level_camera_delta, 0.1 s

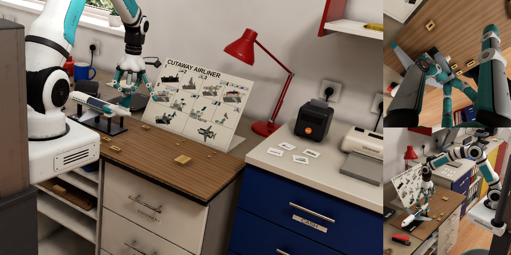R -174 475 1392, -3 100 -4, -54 -5 -84, 11, tips 0 -13 131, 100 -32 140, 7 12 132, -8 12 131, -91 -30 145. Base. Camera 661, 5 39 92, 99 -13 0

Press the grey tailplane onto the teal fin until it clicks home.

R500501499499500500501t500499500i501500500m500501500r500501500l500500500 B500500500
